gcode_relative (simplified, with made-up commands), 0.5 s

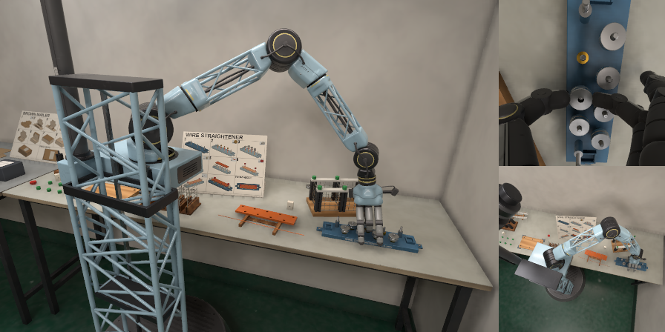R 387 -707 43, 2 -18 -98, -99 -13 0, 29, tips 0 -29 158, 30 94 176, 0 24 160, -30 96 176. Base. Camera -694 -687 653, 85 38 -36, 41 -91 2

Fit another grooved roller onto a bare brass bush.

G91 G1 X-0.1 Y-0.1 Z-11.3 A0.0 B0.0 C0.0 S14.1
